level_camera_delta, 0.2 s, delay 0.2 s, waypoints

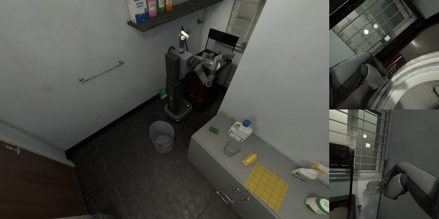R 795 966 1563, 43 68 59, 86 -51 -4, 0, tips 17 37 123, 23 46 121, 6 57 124, -14 42 56. L 707 1216 1938, 40 89 22, -78 46 -41, 0, tips 16 -40 123, 24 -52 124, 6 -47 123, -13 -47 119. Base. Camera 1301, -6 79 60, 100 8 0

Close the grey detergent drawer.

R502501501500500500500t507540476i499488492m500472480 L506501506500500500500t500498499i500501499m500495501r499496502 B500500500
